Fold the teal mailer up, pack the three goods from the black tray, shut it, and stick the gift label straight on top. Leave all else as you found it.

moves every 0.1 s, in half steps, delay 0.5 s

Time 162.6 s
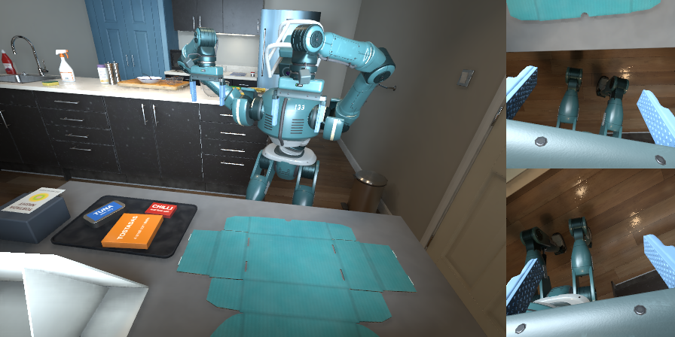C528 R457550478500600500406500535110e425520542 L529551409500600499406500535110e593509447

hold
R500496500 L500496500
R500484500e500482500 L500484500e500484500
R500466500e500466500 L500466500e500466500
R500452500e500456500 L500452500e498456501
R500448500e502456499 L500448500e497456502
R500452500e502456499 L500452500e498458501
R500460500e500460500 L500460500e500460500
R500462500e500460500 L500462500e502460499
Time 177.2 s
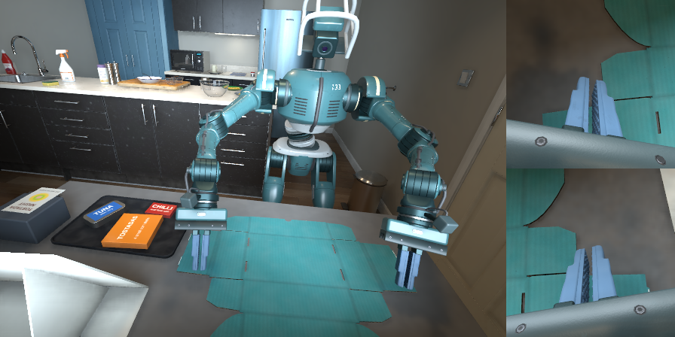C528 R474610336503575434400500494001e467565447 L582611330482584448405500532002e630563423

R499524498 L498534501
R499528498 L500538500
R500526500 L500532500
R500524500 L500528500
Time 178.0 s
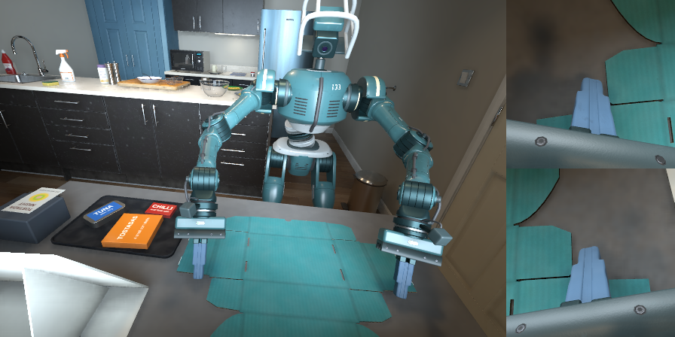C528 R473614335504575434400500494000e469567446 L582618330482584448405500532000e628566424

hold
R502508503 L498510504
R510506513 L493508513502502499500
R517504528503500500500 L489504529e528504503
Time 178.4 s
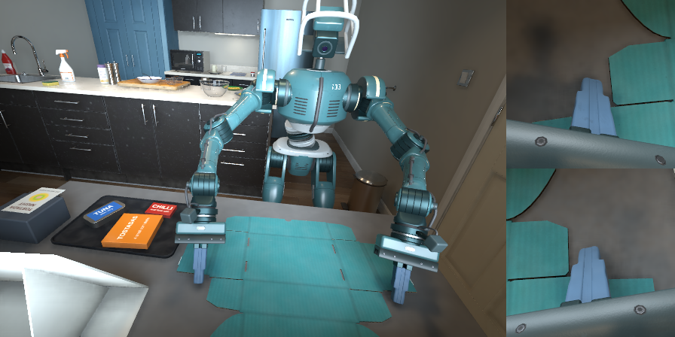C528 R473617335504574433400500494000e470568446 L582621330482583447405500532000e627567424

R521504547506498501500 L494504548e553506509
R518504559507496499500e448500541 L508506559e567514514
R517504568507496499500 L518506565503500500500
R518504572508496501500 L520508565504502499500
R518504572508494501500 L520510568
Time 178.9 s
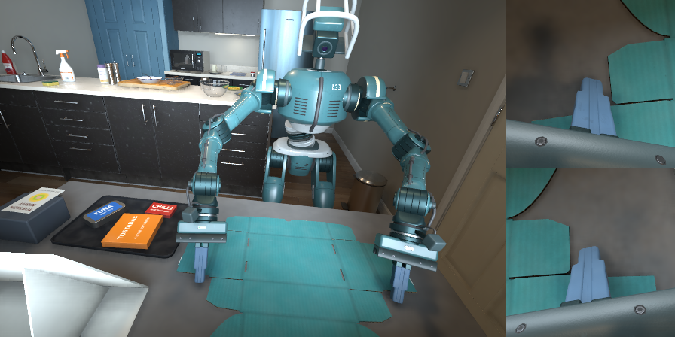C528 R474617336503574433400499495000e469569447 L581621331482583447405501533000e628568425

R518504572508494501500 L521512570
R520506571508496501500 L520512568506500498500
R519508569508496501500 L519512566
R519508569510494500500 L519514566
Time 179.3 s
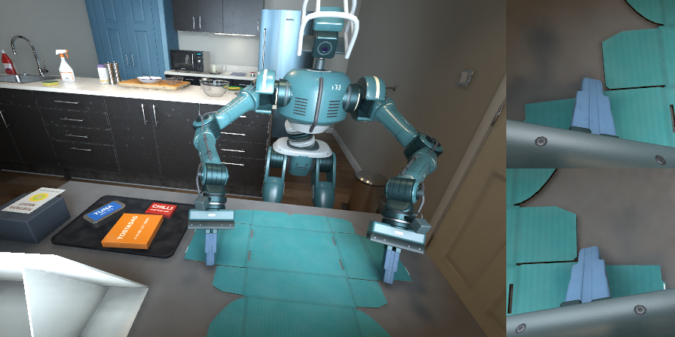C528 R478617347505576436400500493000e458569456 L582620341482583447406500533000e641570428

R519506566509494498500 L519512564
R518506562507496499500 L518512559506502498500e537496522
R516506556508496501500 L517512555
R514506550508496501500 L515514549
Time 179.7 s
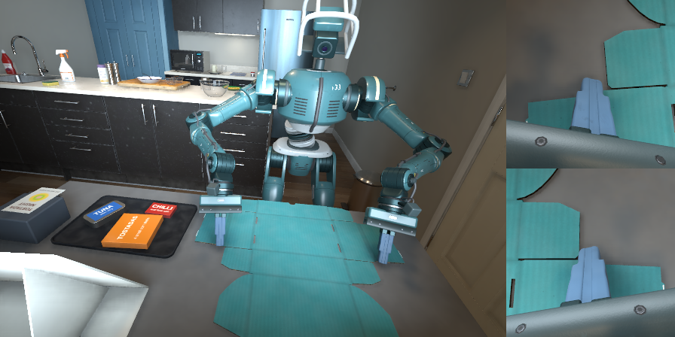C528 R482617365506580440401499489000e450569465 L586620357482583447406500533000e653572433

R512506544507496499500 L514514545
R511506537 L512514539
R508506529506498501500 L509514531
R505506519 L507512522
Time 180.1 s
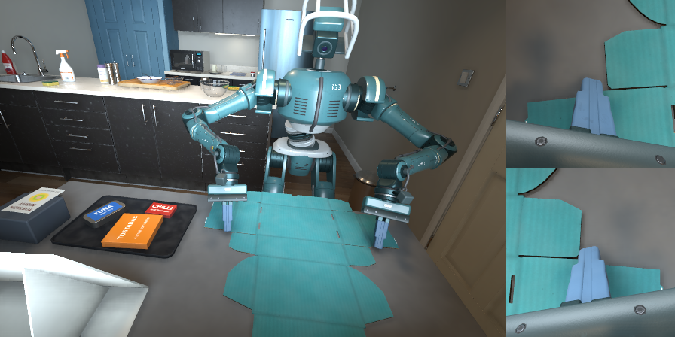C528 R486617378507582444401499485000e444568473 L590620369481583448406500534000e662572438

R504506512 L507512515
hold
L504510505
hold
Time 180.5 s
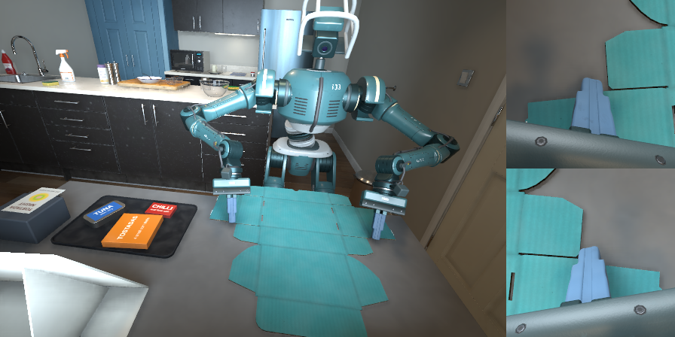C528 R488617387509584446401499483000e441567478 L592620377481584448406500534000e667572442

hold
R509464511492494506536e489480509 L502472503506498501540
R521430524480486513500 L502438503508494507540
R536436543462474522500 L501424494516482531540
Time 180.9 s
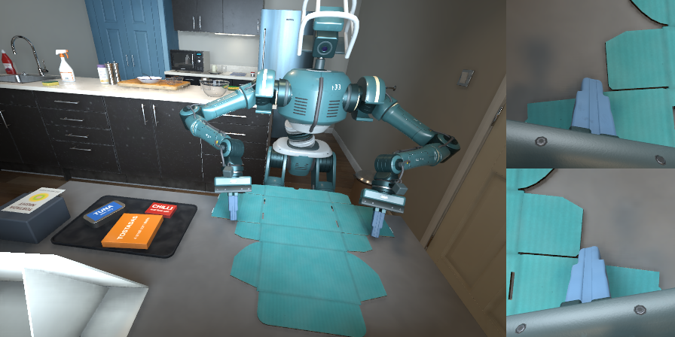C528 R489617389509585447401499483000e440567479 L593620379481584448406500534000e669572444

R550472560451464531500 L500442490528468552540
R557490567446462532500 L500462487532464561540e523496520
R557492567446464532500 L502472486532464561538e523502523
R556492565448464531500e499532557 L502478486533462558500e517508522
R557492567448464531500e505544565 L502484486539462556500
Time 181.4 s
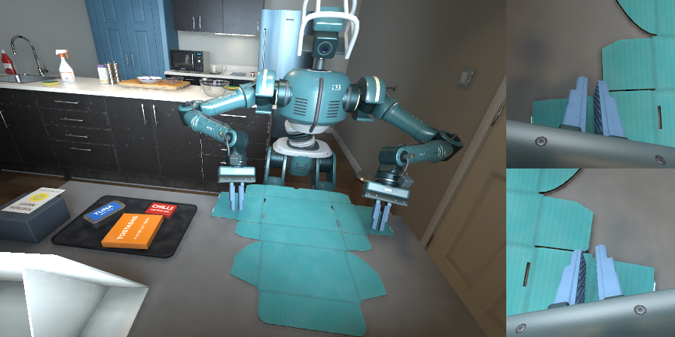C528 R491610392507581442403493478013e438563481 L593614380480585450405497532010e670570443

R556490568448464531500e509544569 L500486487542464551500
R556490568449466529500e511536563 L501490489547466544500
R555494571451468531500 L501494492552468538500
R552498586450468539500 L499498493563470535500
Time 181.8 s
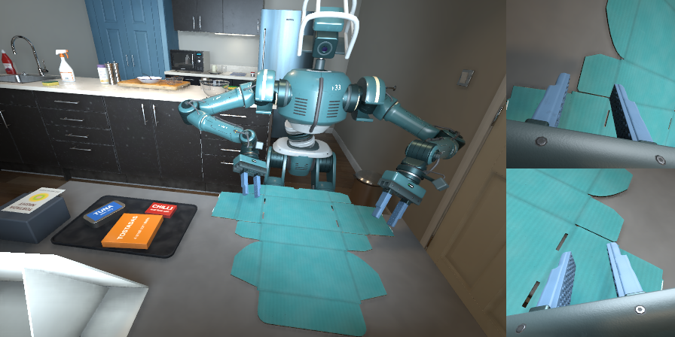C528 R504606408511552415419456463036e435565493 L593604377453580462414449499050e674569447

R542506599451472548500 L496504495573472532500
R526514609457480556500 L498504497578474528500
R512524603465490555500 L496504498578476525500
R497552561473496549500 L498504497580476524500
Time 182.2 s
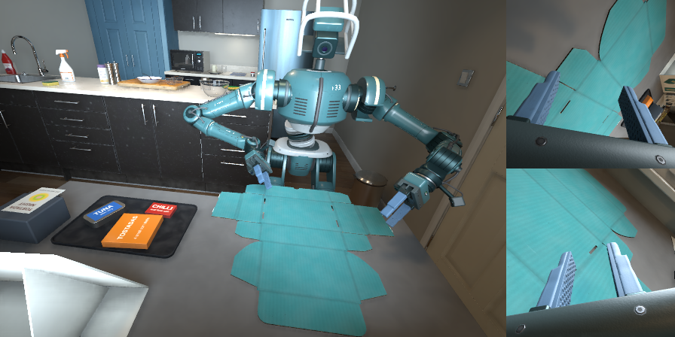C528 R515604423525522406441426467036e436573507 L593602375435570471443430457066e675572449

R488574514481500538500 L496504495580478524500
R489554493489500521500 L497502492581478526500
R495522496 L497500492581478526500
L498500494578478525500
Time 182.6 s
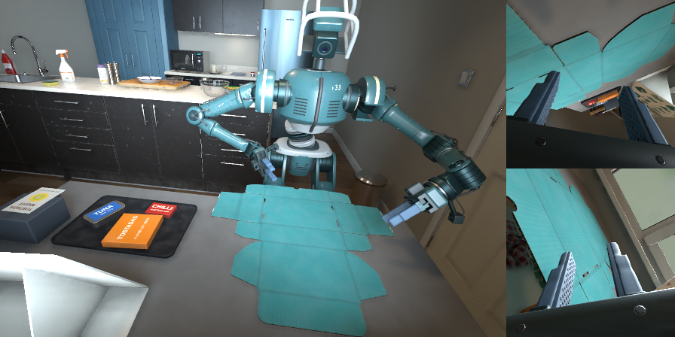C528 R523607445538503407478403488036e437574516 L593602374423564493471456415066e669574445

L498502491580476524500
L499502488581476526500e471512492
L499500488579476527500
L499500486580476524500
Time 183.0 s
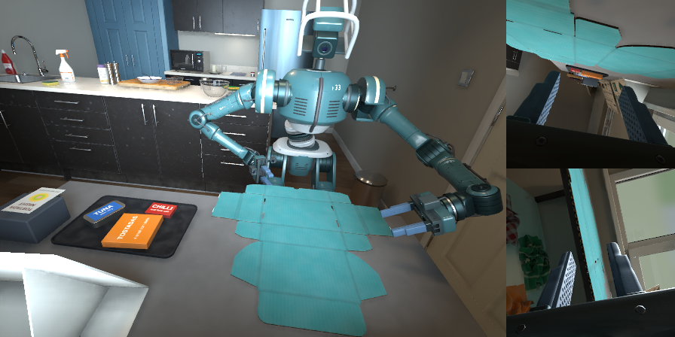C528 R521618449538500407500400500036e439578519 L592602373413548511489503401066e660576439

L499500486574480523500
L500500490547488514500
L502502496518494506500
L502500499
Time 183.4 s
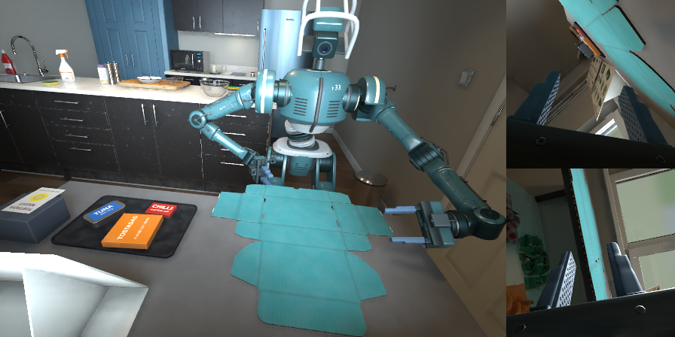C528 R521619449538500407501400500036e439578518 L592602371403517515500565424066e652578436

hold
hold
hold
R509500473500502500500 L499502508
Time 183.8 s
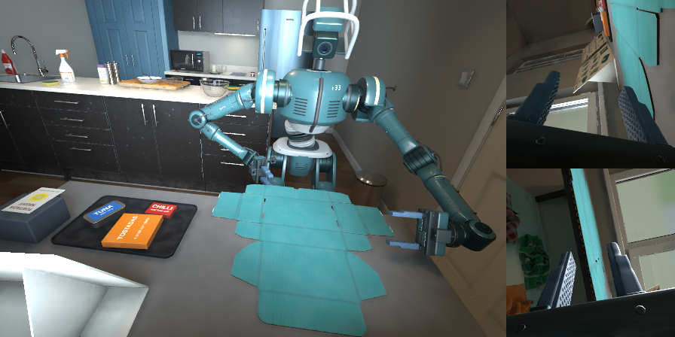C528 R521619449538500407501400500036e439578518 L591602368400499506496591458066e649583437

R520500444 L498502517
R521500433
R520500434e518532471
R521500436500502500500e520532467 L500500500
R520502441 L498500501500502500500
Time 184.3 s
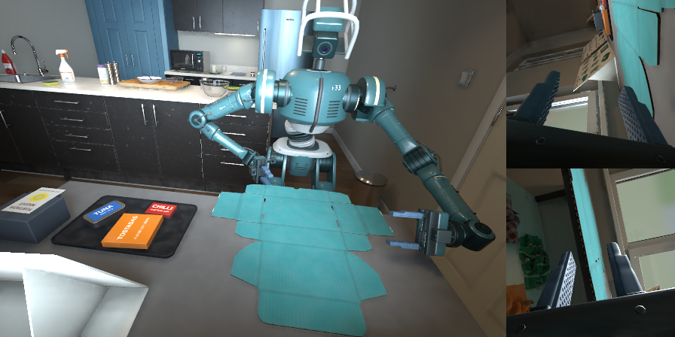C528 R521619449538500407501400500036e439578518 L592602368400498506496591458066e649583437

R513502462
L500500500
hold
hold
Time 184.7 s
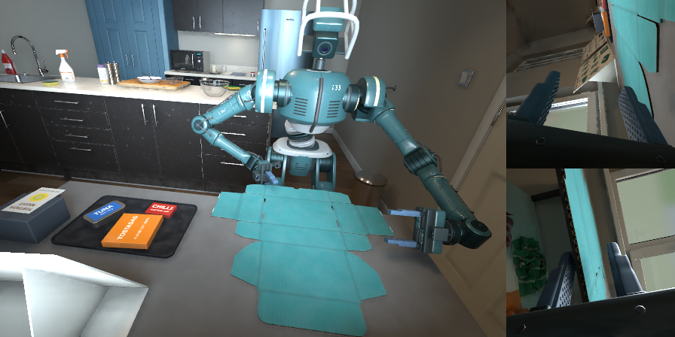C528 R525618436537500407500400500036e443585514 L591603371400498506496591458066e652585440

hold
hold
R500498500500500500464
hold
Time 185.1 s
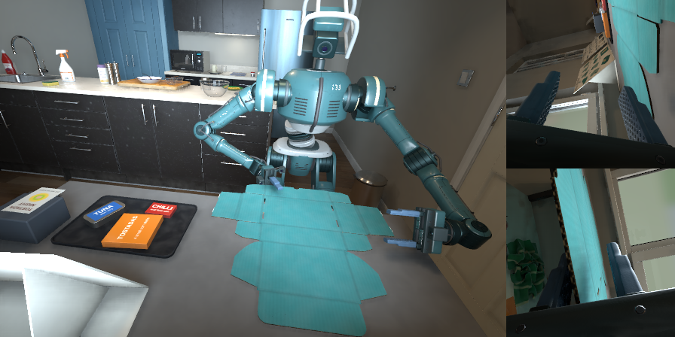C528 R528619428536500407500400500036e446590510 L591603371400498507496591458066e651584439

R500500500
hold
hold
hold
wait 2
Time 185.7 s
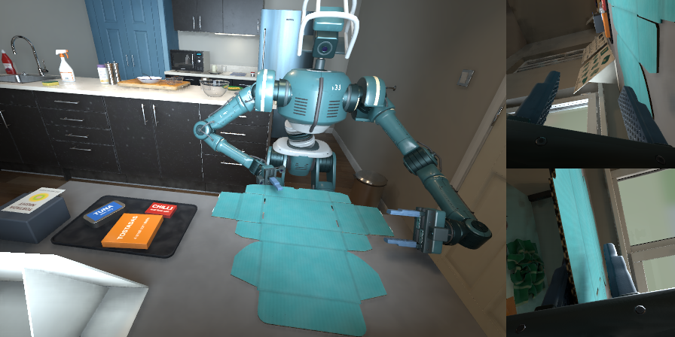C528 R528618428536500407500400500025e446589510 L591603371400498507496591458066e651584439

R500504500
R500510500
R500514500
R500516500
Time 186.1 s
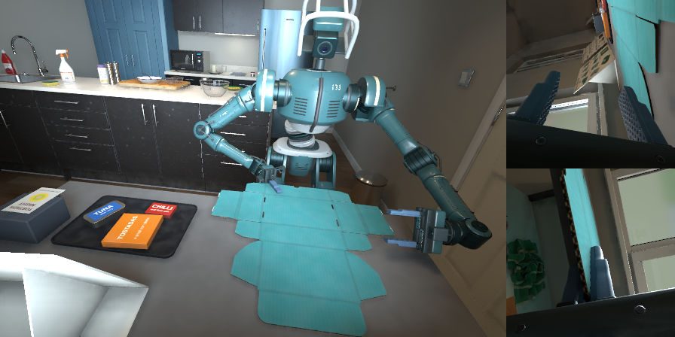C528 R528619428536500407500400500003e446589510 L591603371400498507496591458066e651584439

R500518500
R501522502
R501522502
hold
hold
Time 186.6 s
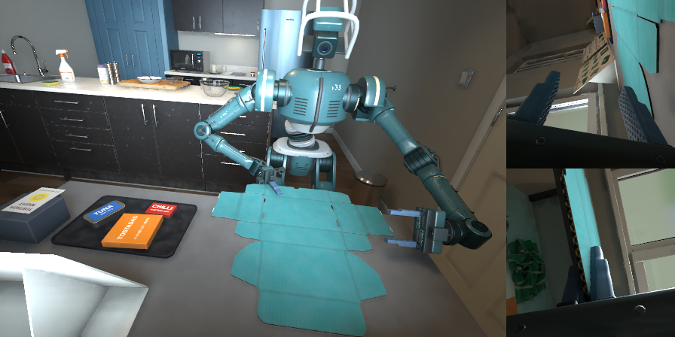C528 R528620428536500407500400500003e446590510 L591603371400498507496591458066e651584439

hold
R501518502
R501522502
R500526503
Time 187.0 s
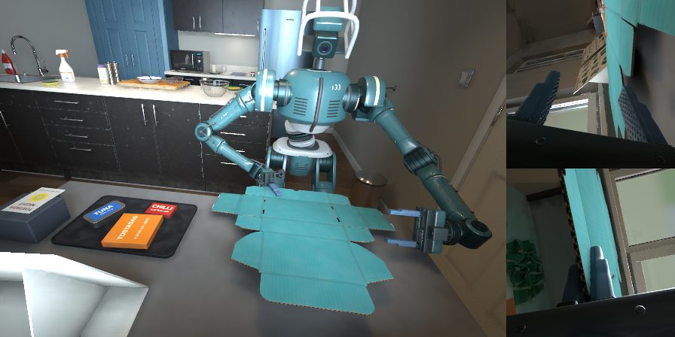C528 R528622428536498407500400503003e447591510 L591603371400498507496591458066e651584439

R500526503
R500526503
hold
R500518503
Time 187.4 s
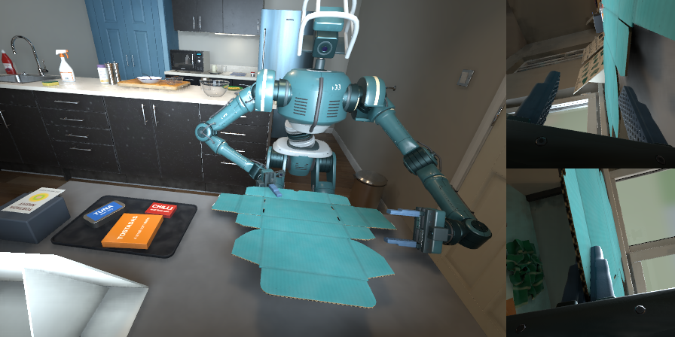C528 R528622428536497407500400503003e448592510 L591603371400498507496591458066e651584439

hold
L494500499500500500460
L468504502503502498460
L440508504505506496460
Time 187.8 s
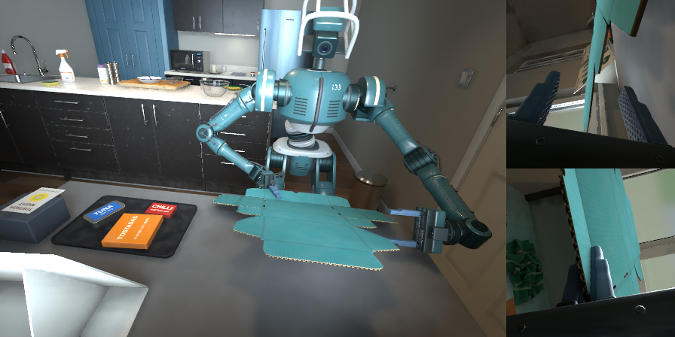C528 R528624428536496407500400504003e448593510 L591603371400498507496591458066e651584439

L424506506503508498460
L424502506500508497460
L425500508499508496467
L431500506500506497500
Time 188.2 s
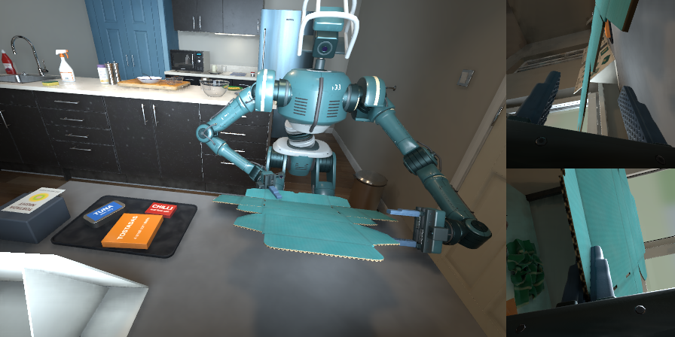C528 R528624428536496407500400504003e448593510 L591603371400498506496591458061e651584439

L457500503
L484502499
hold
L497502500499500498500
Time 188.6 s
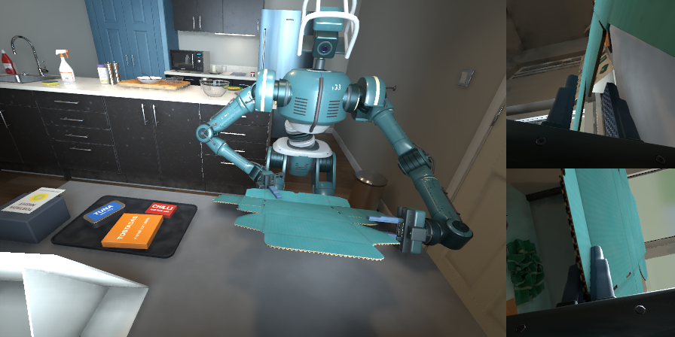C528 R528624428536496407500400504003e448593510 L578604372401500511496592460029e645585437

R503516498 L497502500490500500500e508496501
R505514496 L498502501481500502500
R505512494 L497504502471500502500
R504510495 L498506504462500504500
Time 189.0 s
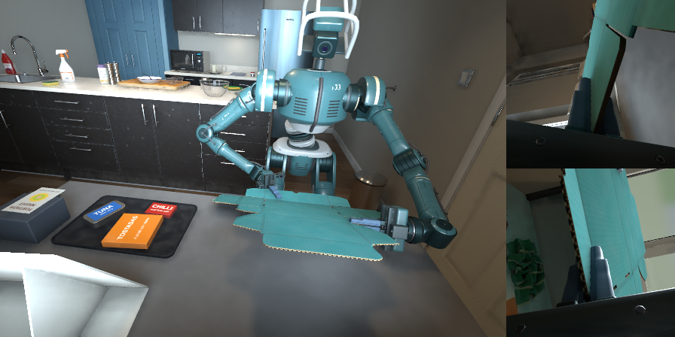C528 R528624428535497406500400504003e448593510 L567603373401502515496592460003e640585435

R504508495 L499508508455500504500
R504506495 L499510511450500504500
R505502494 L499512518448500502500
R504498492 L497516522448500502500
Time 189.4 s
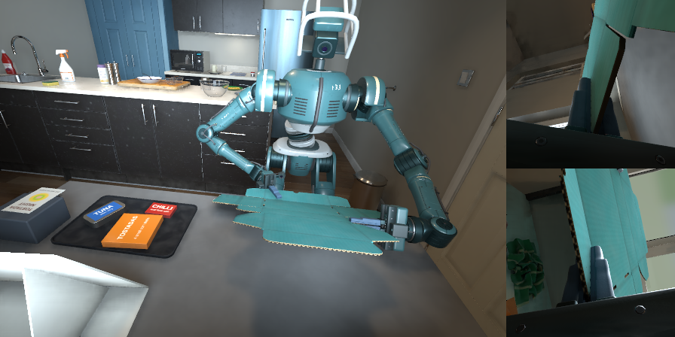C528 R528624428535496406500400504003e449593510 L567603373401502515495589455003e641585435

R504492492 L497520528450502504500
R504488489 L496522531448504505500
R504488489 L496518534444504503500
R503490490 L499514534441502503500e525518529
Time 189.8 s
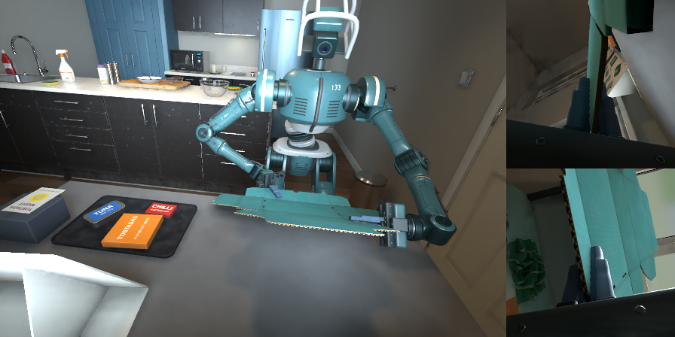C528 R528624428535498406500400502003e448592510 L567602374401503513493572431006e643586437

L499510541435502505500
R504496495 L500506546430502504500
L500508546426502497500
L500514546427500491500
